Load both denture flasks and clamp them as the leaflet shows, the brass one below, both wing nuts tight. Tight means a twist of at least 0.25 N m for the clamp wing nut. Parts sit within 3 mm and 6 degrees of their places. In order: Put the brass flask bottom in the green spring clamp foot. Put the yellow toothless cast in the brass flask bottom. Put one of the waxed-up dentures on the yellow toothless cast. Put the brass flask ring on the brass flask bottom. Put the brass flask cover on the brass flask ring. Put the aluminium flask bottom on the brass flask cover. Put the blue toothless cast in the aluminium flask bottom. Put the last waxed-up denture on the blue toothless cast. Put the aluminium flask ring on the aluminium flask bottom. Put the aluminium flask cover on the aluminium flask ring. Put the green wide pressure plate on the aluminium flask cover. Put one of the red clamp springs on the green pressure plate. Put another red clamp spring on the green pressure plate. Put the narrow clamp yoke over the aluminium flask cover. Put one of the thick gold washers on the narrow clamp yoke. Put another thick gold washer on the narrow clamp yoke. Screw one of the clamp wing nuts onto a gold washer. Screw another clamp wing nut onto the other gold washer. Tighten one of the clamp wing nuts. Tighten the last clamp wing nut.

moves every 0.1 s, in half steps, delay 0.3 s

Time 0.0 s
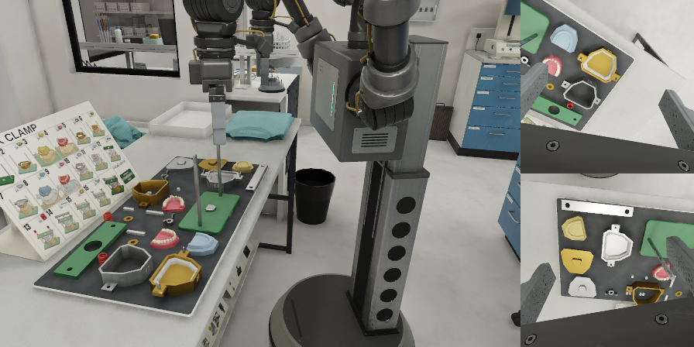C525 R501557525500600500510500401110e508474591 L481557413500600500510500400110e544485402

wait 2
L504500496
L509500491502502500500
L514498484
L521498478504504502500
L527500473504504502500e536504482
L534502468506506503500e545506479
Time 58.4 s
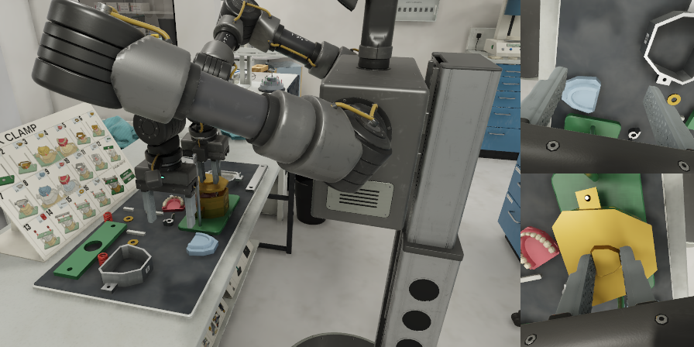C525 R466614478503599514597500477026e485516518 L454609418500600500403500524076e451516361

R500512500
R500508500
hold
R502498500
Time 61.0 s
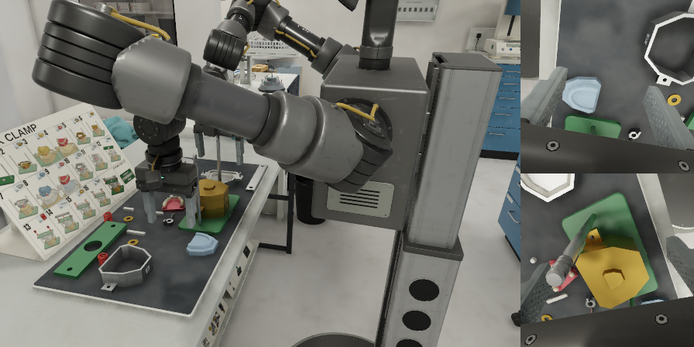C525 R474602493503600507589500454110e494509540 L454609418500600500403500524076e451516361

R470568585496530504500
R480604552498518502500
R491612521e472572515
R498594504
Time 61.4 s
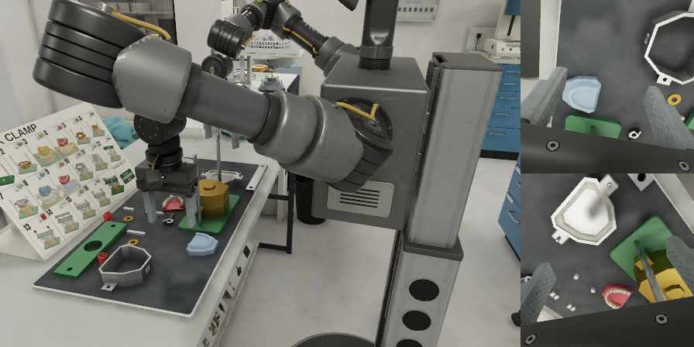C525 R470603519501600500568500427110e505514566 L454608418500600500403500524076e451516361

R500562498
R502534498
R502512498500500502500
R500502500
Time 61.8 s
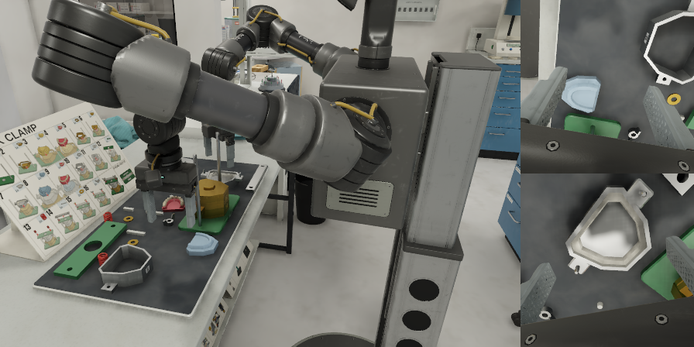C525 R468623523501600500564499423110e500527568 L454609418500600500403500524076e451516361

hold
hold
R500518500
R500536500
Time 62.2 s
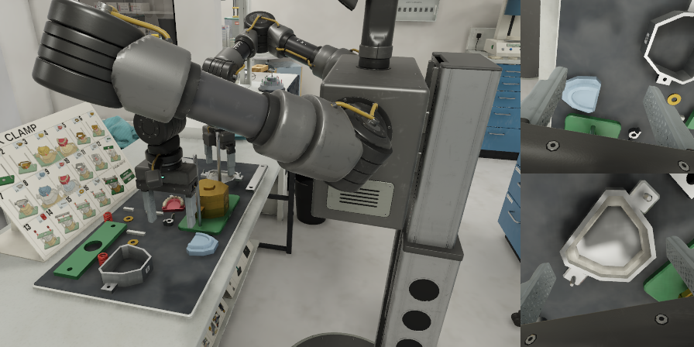C525 R468625523500600500564500423110e499528568 L454609418500600500403500524076e451516361

R500544500
R498538500
R500528500
R500516500
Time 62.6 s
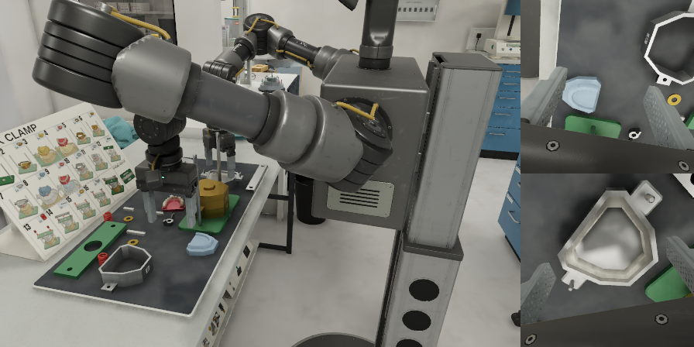C525 R468630523500600500564500423110e498532568 L454609418500600500403500524076e451516361

hold
hold
R500500500
hold
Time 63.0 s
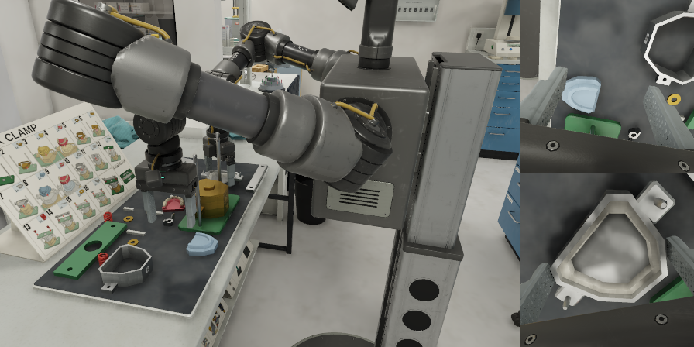C525 R468635523500600500564500423110e497535568 L454609418500600500403500524076e451516361

hold
R500500500500500500460 L500500500500500500489
R500500500500500500460
R500500500500500500460
R500500500500500500490
R500500500500500500490
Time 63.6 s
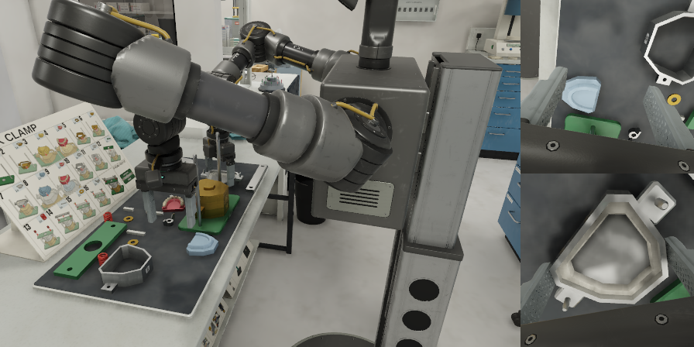C525 R468635523500600500564500423103e497535568 L454609418500600500403500524076e451516361

R500500500500500500490
hold
hold
R496486498500496500500 L507508511
R491460493500490500500e503466490 L520522533
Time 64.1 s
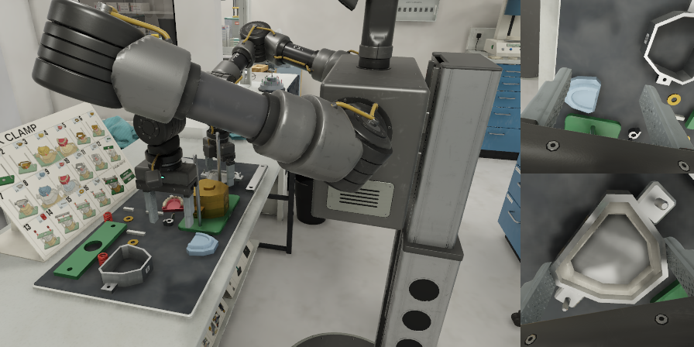C525 R468635523500600500564500423103e497535568 L454609418500600500403500524065e451516361

R475428487500482500500e503442478 L535542559
R462402479500470500500e502428466 L547558582
R449388472500460500500e501424456 L548564584
R445384469500456500500e502424448 L540558569
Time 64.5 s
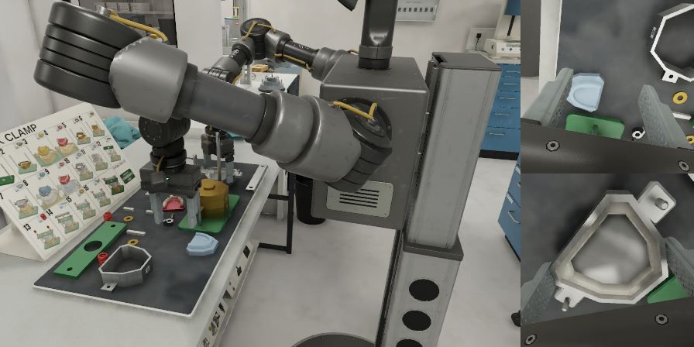C525 R466628522500600500569500427103e497530566 L457613424500600500403500524065e448518369

R443384467500456500500e501426440 L525542541
R446386465502456502500e502430436 L510524517
R446386461502454502500e502432428 L504510502
R450388460500450502500e505434422
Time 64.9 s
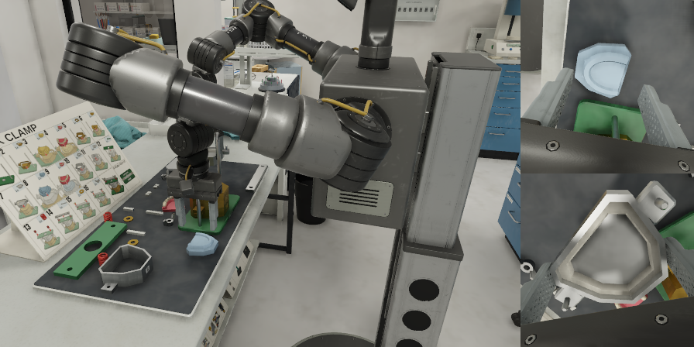C525 R455606517501600500587499450103e498515556 L465624438500600499403500524065e444526389

R465396452500444500500e509438421
R492412435500436500500e515444425 L500500500
R522436416500430500500e517450438
R551464405500426500500e519460456
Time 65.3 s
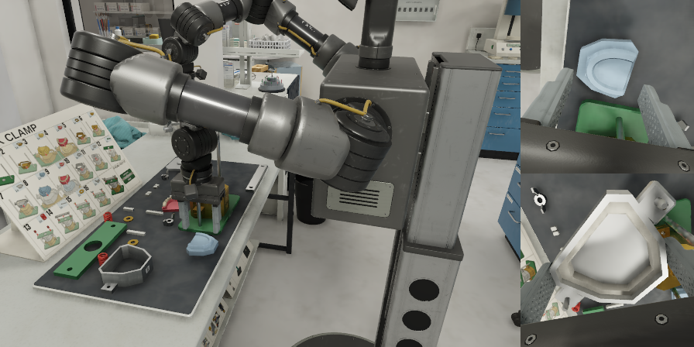C525 R446584509500600500598500483103e499502541 L465626438500600500403500524065e443527390

R568492401500426500500e516472468
R576514404500430500500e507484473
R568542417500440500500e491504475
R552576436498454500500e472528481
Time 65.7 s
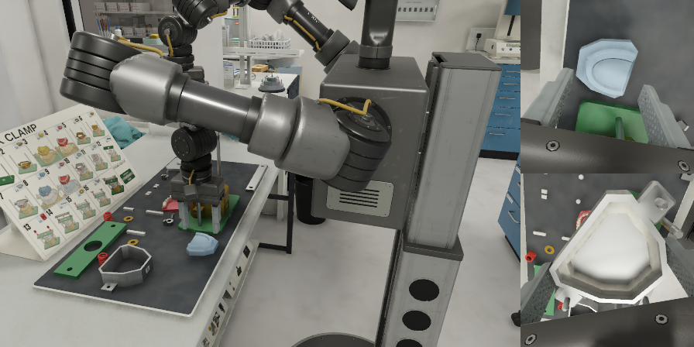C525 R454576490500600500595500532103e502493531 L465626438500600500403500524065e443527389

R533608460498472498500e455552487
R514622482498488500500e449566492
R504614496500496500500e452568494
R502588500e462556496
